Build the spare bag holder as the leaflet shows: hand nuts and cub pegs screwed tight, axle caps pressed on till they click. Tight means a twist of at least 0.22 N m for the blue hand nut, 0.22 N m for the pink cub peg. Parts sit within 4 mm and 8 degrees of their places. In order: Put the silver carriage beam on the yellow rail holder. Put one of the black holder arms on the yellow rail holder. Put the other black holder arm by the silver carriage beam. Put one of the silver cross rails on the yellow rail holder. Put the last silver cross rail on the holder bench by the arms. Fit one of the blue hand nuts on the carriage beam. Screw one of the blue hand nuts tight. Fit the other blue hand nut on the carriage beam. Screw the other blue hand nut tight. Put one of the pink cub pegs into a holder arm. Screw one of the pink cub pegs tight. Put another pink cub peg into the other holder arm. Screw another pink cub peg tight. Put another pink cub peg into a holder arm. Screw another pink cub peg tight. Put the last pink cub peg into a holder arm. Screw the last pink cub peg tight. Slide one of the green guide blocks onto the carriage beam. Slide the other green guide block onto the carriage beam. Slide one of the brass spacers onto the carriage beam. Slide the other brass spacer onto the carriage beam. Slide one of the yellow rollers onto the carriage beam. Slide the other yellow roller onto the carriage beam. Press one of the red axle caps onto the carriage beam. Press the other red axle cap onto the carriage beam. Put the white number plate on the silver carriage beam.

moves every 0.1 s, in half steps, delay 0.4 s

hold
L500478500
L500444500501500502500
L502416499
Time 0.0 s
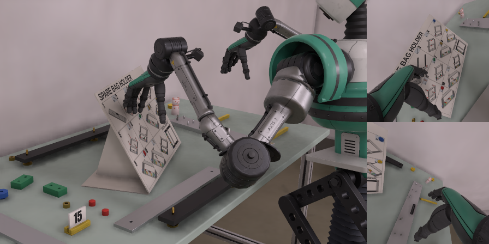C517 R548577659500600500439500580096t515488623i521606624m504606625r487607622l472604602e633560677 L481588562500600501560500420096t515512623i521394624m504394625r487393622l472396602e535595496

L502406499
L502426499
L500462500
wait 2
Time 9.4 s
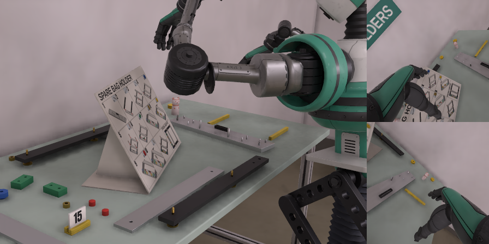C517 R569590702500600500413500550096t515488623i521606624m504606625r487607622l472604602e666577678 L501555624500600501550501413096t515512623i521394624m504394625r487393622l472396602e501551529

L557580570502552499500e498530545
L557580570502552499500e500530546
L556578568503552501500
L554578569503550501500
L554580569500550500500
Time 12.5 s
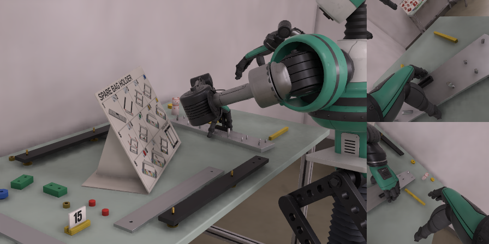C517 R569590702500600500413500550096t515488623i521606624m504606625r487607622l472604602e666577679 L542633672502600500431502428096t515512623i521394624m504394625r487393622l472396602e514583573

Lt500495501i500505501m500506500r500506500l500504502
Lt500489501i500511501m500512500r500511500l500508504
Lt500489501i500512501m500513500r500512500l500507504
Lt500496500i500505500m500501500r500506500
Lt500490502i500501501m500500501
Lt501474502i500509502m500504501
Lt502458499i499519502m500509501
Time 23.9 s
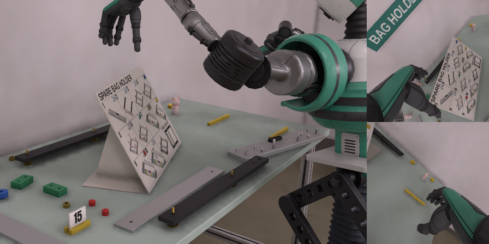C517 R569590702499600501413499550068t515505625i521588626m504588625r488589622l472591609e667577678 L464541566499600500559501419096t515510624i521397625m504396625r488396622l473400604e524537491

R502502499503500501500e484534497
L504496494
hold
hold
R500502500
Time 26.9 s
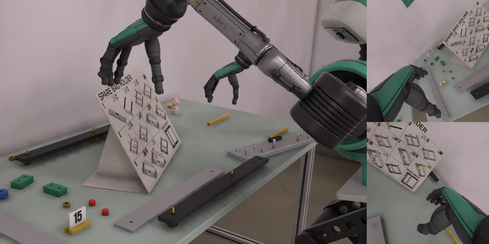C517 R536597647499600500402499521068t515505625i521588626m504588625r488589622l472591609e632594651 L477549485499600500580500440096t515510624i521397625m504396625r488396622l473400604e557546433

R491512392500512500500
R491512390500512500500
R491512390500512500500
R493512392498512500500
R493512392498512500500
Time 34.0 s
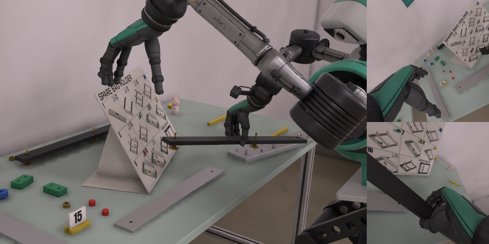C517 R544612590499600500452500588040t516518624i521573626m504573626r488574622l472568609e600548640 L477549485499600500580501440096t515510624i521397625m504396625r488396622l473400604e557546433

R539496610502534500500e572506535
R539498610502534500500e572508531
R539496610500534500500e572504525
R539496610500532498500e566506519
R541498610502534498500t499519496m501493497e562506515
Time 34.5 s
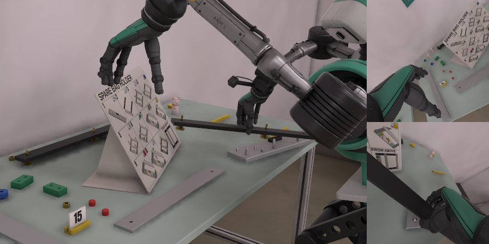C517 R555612621500600499482501598040t516518624i521573626m504573626r488574622l472568609e623547655 L477549485499600500580501440096t515510624i521397625m504396625r488396622l473400604e557545432

R539498608502534500500e556508511
R539494608502532500500e556508509
R539498608500532498500e550510507
R539496610500534500500t501521496i500488497m500492498r500498500e540508504
R539496610502534500500i500487497e530504502
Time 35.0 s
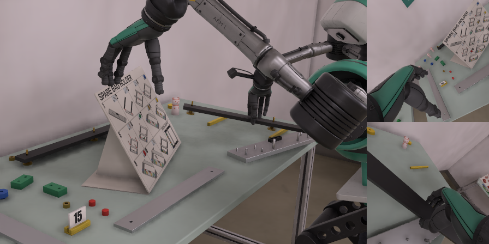C517 R565612649500600499512501599040t515518624i521573626m504573625r488574622l472568609e640549660 L477549485499600500580500440096t515510624i521397625m504396625r488396622l473400604e557546433

R541496608502534500500e524508502
R539498608502532498500t501522495i500488497e516508502
R539498608500532500500t501521496e508504500 Le500498500
R539498608502532500500e500502500
R539500608502534500500e490504500
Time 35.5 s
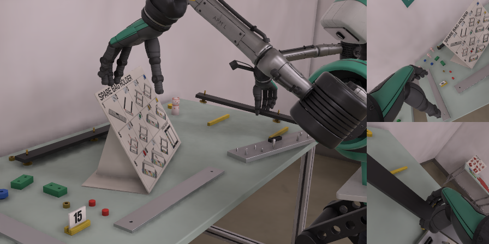C517 R574612675499600499537501593040t515518624i521573626m504573625r488574622l472568609e649551661 L477549485499600500580501440096t515510624i521397625m504396625r488396622l473400604e557545432

R539508606502534500500e480506500
R535516598502530500500
R527524582502524500500
R519534554500516500500
R508534524502508500500
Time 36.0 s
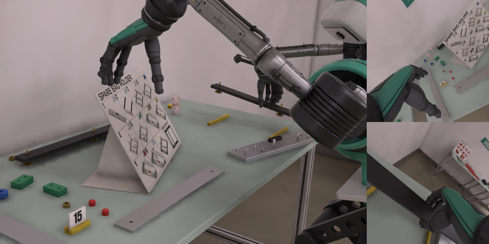C517 R584613702499600499562501578040t515518625i521572625m504573625r488573622l472568609e650552661 L477549485499600500580500440096t515510624i521397625m504396625r488396622l473400604e557546433

R502528504
R498520498t500520496i499489498m500493498
R498510498
hold
R500498498
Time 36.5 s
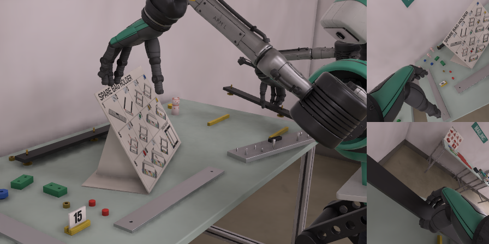C517 R591621720499600499576501565040t515518625i521572625m504573625r488573622l472568609e644557661 L477549486499600500580500440096t515510624i521397625m504396625r488396622l473400604e557546433

hold
Rt501519496
Ri500490498
hold
hold
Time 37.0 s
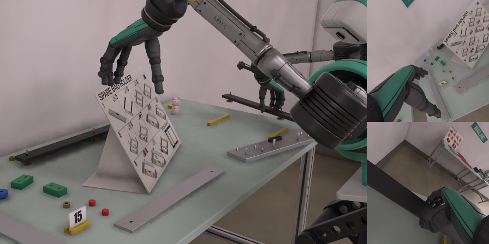C517 R590624720500600500576500565040t515518625i521573626m504573625r488573622l472568609e644557661 L477549485499600500580500440096t515510624i521397625m504396625r488396622l473400604e557546433

hold
hold
R500494498
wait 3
E498500
E485499
E459496
E425493
E392490
E365487
E348486
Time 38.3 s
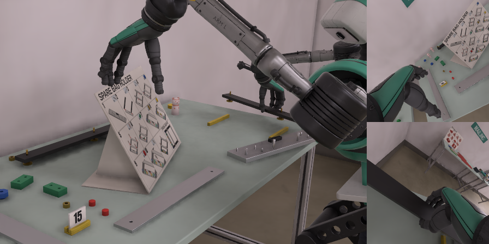C517 R590623720499600500576500565040t515518625i521573626m504573625r488573622l472568609e644557661 L477549485499600500580500440096t515510624i521397625m504396625r488396622l473400604e557546433

E342485
E349486
E366487
E394490
E429493
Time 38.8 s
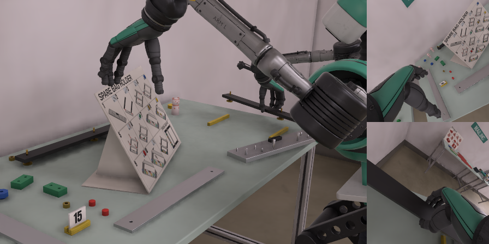C517 R590623720500600500576500565040t515518625i521573626m504573625r488573622l472568609e644557661 L477549485499600500580500440096t515510624i521397625m504396625r488396622l473400604e557546433

hold
hold
hold
hold
hold
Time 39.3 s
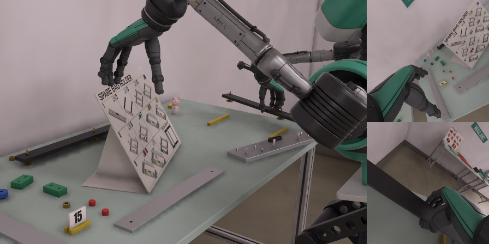C517 R590623720500600500576500565040t515518625i521573626m504573625r488573622l472568609e644557661 L477549485499600500580500440096t515510624i521397625m504396625r488396622l473400604e557546433

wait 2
R500498500498500499500
R500500500496500501500
R500502500496500501500
R500502500
R501502498
R501502498
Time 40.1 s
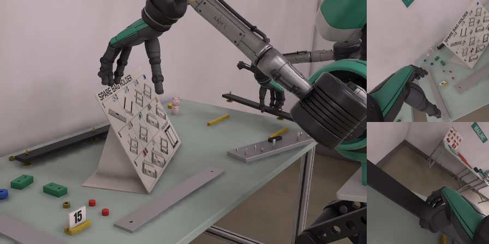C517 R590624720500600499576501565040t515518625i521573626m504573625r488573622l472568609e643558661 L477549485499600500580500440096t515510624i521397625m504396625r488396622l473400604e557546433

R501502498
R500504500
R500504500
R500504500
R501504498
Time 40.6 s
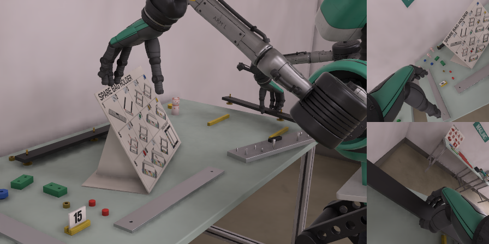C517 R590625720500600497576502565040t515518625i521573626m504573625r488573622l472568609e643558661 L477549485499600500580500440096t515510624i521397625m504396625r488396622l473400604e557546433

R501502498
hold
hold
R499496502
R498496501
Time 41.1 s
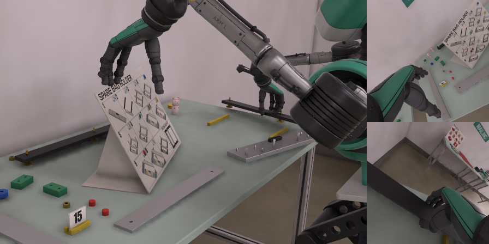C517 R590627720500600497576502565040t515518625i521573626m504573625r488573622l472568609e643559661 L477549485499600500580500440096t515510624i521397625m504396625r488396622l473400604e557546433

hold
R497496495
hold
R501498496
R505498497
R506498500
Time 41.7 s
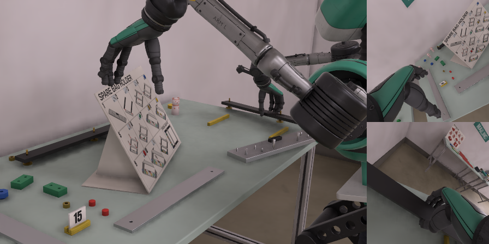C517 R590627720500600497576502565040t515518625i521573626m504573625r488573622l472568609e642559661 L477549485499600500580500440096t515510624i521397625m504396625r488396622l473400604e557546433

R506496502
R503496503
R501496504
hold
R498496501
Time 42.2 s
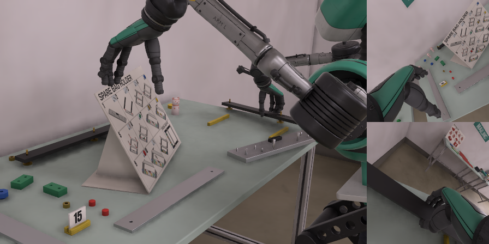C517 R590628720500600497576502565040t516518625i521573626m504573625r488573622l472568609e643559661 L477549485499600500580500440096t515510624i521397625m504396625r488396622l473400604e557546433

R496498499
R497498497
R499496496
R501496496
hold
